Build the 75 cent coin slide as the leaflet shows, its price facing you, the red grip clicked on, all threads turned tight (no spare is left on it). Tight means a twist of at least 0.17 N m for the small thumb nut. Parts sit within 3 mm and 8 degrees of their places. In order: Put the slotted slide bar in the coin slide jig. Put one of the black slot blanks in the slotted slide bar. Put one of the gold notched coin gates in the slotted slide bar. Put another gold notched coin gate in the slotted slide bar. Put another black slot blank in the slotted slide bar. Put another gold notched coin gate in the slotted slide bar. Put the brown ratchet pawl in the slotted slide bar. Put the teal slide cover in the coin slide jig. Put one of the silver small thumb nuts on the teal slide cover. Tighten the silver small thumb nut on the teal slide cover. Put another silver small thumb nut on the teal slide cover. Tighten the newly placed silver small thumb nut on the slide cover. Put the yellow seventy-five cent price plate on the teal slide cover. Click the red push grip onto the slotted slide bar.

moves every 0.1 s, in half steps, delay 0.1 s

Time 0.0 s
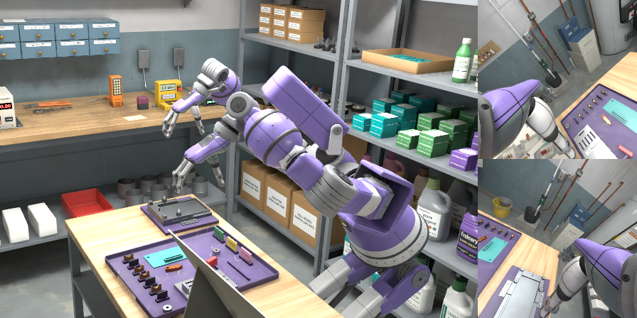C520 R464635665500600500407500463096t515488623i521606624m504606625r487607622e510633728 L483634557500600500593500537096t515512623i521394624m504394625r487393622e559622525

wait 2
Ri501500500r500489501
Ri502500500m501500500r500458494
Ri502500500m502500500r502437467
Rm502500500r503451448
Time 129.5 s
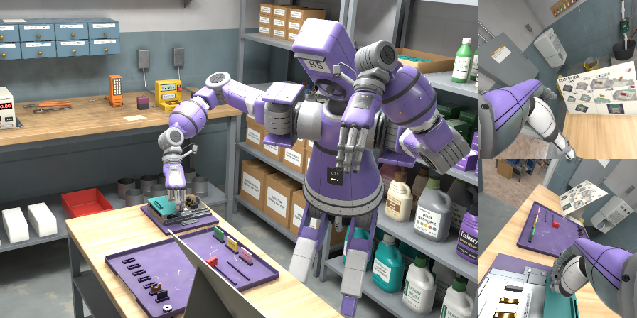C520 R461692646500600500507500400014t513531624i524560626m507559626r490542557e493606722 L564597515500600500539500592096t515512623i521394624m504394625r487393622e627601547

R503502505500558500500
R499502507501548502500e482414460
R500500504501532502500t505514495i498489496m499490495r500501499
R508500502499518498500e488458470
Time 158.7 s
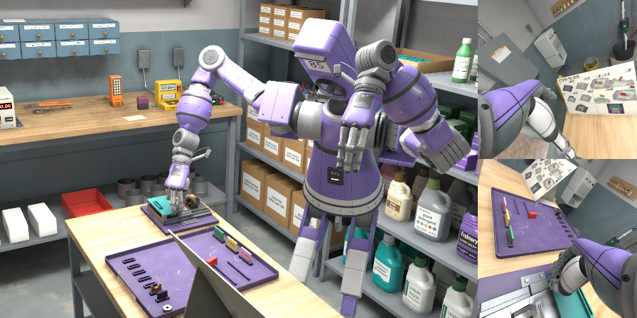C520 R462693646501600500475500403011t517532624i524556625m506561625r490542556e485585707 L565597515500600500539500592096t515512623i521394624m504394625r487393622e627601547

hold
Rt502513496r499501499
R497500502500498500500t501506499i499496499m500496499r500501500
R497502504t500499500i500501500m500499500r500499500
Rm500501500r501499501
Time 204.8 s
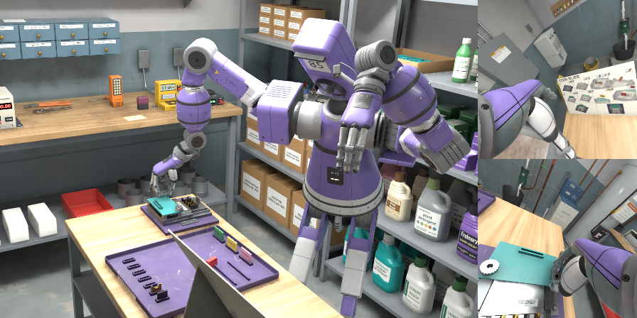C520 R445692671500600499400500490013t515531624i524559625m506560625r490543556e476572669 L564597515500600500539500592096t515512623i521394624m504394625r487393622e627601547

R501502502500524500500
hold
hold
Rm500491496
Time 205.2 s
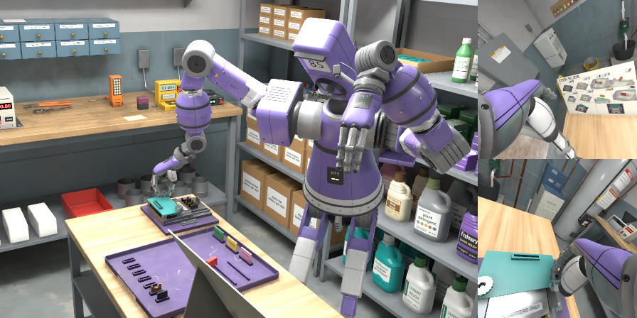C520 R445692671500600500400500507013t515531624i524560625m506560625r490544556e475573659 L564597515500600500539500592096t515512623i521394624m504394625r487393622e627601547

Rt499506498i499497499m500496498
Rt500499500i500501500m499500500
R501500502500498500500m500501500
R501500502500494500500t500498500i500501500m500501500
R500500500500474500500t500498500i500501500m500502500
R500502500500450500500t500496500i500502500m500503500
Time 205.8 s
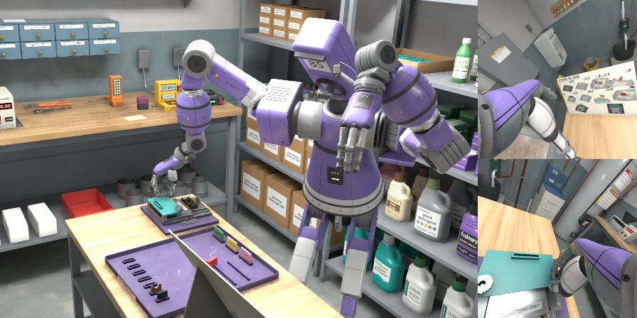C520 R446692671500600500400500506017t516530624i525562625m505562626r490544556e475573659 L564597515500600500539500592096t515512623i521394624m504394625r487393622e627601547

R497500499498424501500t500495500i499507499m500509499r500498504e504502569
R499500498498406501500i499508499m501507499r500499505e514500604
R500500500498400501500i499505500m501504500r500499505e516506603
R498500501500402500500i500501501r500499505
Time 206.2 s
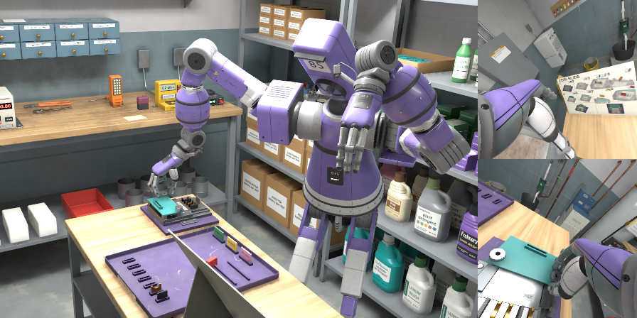C520 R446692671500600500409500458029t515525624i524569625m505569625r490542559e476573673 L564597515500600500539500592096t515512623i521394624m504394625r487393622e627601547

R498500501500398500500r500499504
R499500498500392500500i500499500r500499504e476532490
R500502500499386498500r500499502
R501502502501382497500
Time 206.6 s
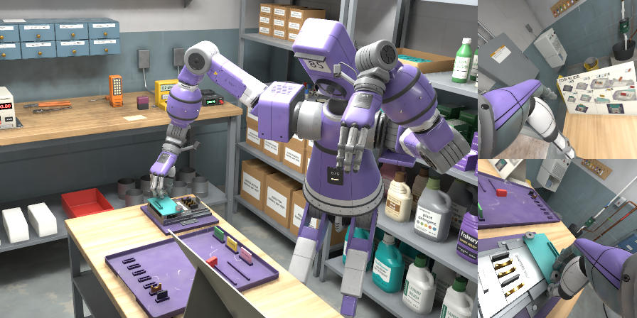C520 R445692671499600500470499405031t515524624i524570625m506570625r490541565e473579678 L565597515500600500539500592096t515512623i521394624m504394625r487393622e627601547

R501502502501384497500
R500500500500384500500
R499500498500384500500e480534472
R499500498500386500500
